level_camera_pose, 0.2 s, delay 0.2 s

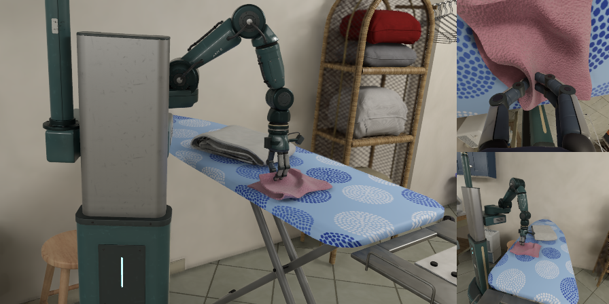R 168 449 1287, 4 100 -8, 50 -9 -86, 4, tips 0 -10 122, 10 8 122, -10 8 124. Camera 1385, 2 29 96, 100 -6 0
R542612572504600492550491414004t500500500i500500500m500500500

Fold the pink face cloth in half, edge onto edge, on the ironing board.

R541610570505600492549490414000t500507497i500496498m500494498
